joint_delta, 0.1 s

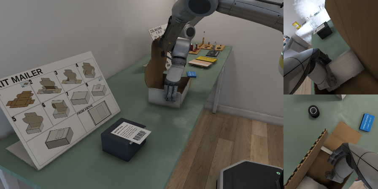R joints 94 57 -112 96 -63 38 -43, 605 -89 878, 13 83 -54, -3 -54 -84, 28, tips 15 29 134, 25 72 136, 6 73 136, -12 73 131. L joints 106 28 -122 85 -76 74 -25, 575 96 834, 0 -15 -99, -4 -99 15, 35, tips 15 -26 133, 25 -77 135, 7 -77 134, -11 -77 131. Torso joints 661. Base. Camera 405 978 1282, 30 -84 -45, -94 -33 0

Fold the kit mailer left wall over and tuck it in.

R478499505492504493476512t500500500i506524501r495524502 L491499496494495496498494t499496499i499504499m500503500r499501500 T499 B500500500
